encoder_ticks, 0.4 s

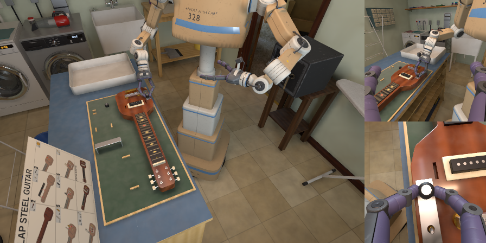R joints -16 28 1 108 -49 -35 120, 334 -271 74, 50 35 -79, 57 -82 0, 15, tips 0 -15 145, 0 17 145. L joints 60 39 -59 70 -73 59 107, 381 129 372, -25 -97 -7, -97 25 0, 126, tips 0 75 146, 0 -74 147. Torso joints 712. Base. Camera 1205 325 888, -65 -27 -71, -38 93 -1
1864,2365,2064,3272,1491,1648,3409,15,0,-15,145,0,17,145,2728,2496,1378,2840,1222,2724,3270,126,0,75,146,0,-74,147,712,0,0,2048

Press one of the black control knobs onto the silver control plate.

1863,2365,2065,3270,1491,1650,3408,1,0,10,132,0,-19,124,2728,2497,1379,2841,1222,2723,3270,126,0,75,146,0,-74,147,712,0,0,2048
